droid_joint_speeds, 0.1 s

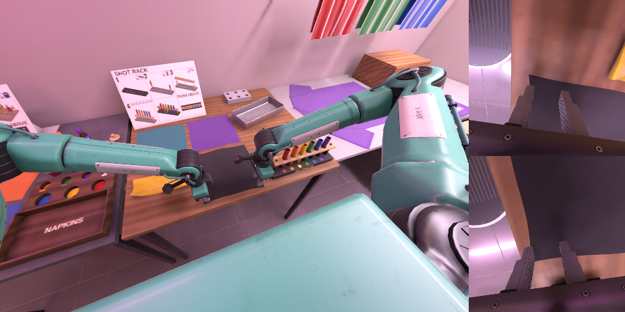R joints 99 54 -125 129 -103 64 -11, 415 -238 850, -1 3 -100, 100 -5 -2, 34. L joints 93 16 -115 115 -99 61 7, 425 -17 849, 0 -11 -99, 100 -5 0, 34. Torso joints 633. Base. Camera 127 -28 1419, 60 -22 -77, -35 -94 0

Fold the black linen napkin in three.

[-0.10, -0.04, -0.02, -0.06, -0.09, -0.06, 0.02, 0.69, -0.08, -0.02, -0.05, -0.05, -0.09, -0.04, 0.01, 0.69, 0.000, 0.000, 0.000, 0.00]
